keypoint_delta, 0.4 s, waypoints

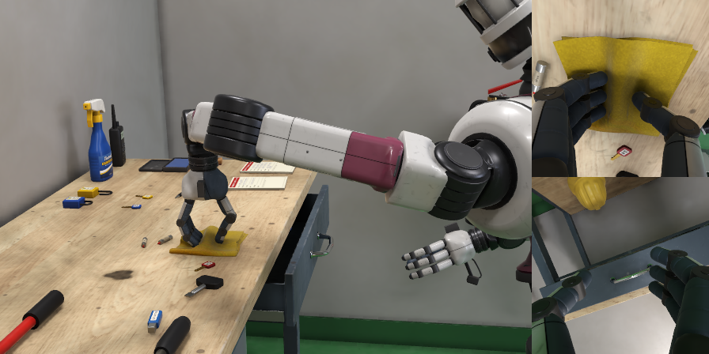R 328 696 1671, -92 37 8, -20 -29 -94, 68, tips 0 -44 145, 23 42 147, 0 42 147, -23 42 147. L -139 532 1462, 0 100 1, 100 0 -7, 29, tips 0 23 145, 23 -23 146, 0 -24 146, -23 -24 146. Camera 1451, -1 27 96, 100 4 0

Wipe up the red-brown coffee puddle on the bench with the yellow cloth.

R500500501500501503498498495t500500500i500500500m500500500r500500500 L498504487504500498495500498t500500499i500499500m500498501r500498501
